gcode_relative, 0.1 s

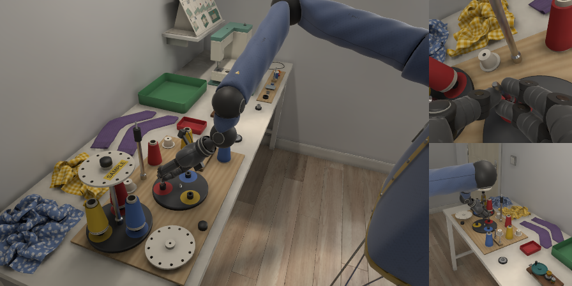R 766 167 844, 65 30 -70, 3 -93 -37, 0, tips 0 -10 176, 15 10 178, -15 4 176. Base. Camera 223 684 1503, 45 -67 -58, -81 -58 4

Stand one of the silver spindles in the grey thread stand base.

G91 G1 X-0.6 Y-0.3 Z-0.8
